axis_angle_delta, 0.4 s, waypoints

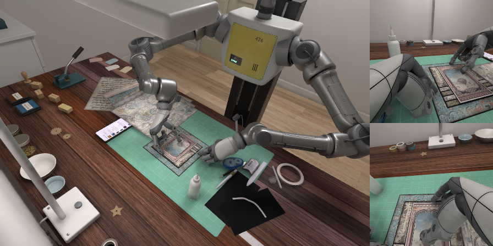R 635 -6 33, -7 63 -77, 93 -23 -28, 47, tips 12 8 134, 17 95 136, 7 47 80, -11 44 71. L 567 102 15, 13 -64 -75, -99 0 -17, 0, tips 22 -48 87, 19 -51 134, 6 -47 80, -11 -43 71. Camera 1073 375 696, -59 -43 -68, -64 76 8

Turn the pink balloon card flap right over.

right position: -0.5 0.0 0.1; rotation: -0.10 0.99 0.12 0.3; gripper: 4.7; thumb: 0.0 0.0 0.0; index: -0.1 0.0 -0.1; middle: 0.0 0.0 0.1; ring: 0.0 0.0 0.0
left position: -0.1 0.0 -0.5; rotation: 0.51 0.86 0.09 0.5; thumb: 0.0 -0.1 0.0; index: -0.1 -0.3 0.1; middle: 0.0 0.0 0.0; ring: 0.0 0.0 0.0
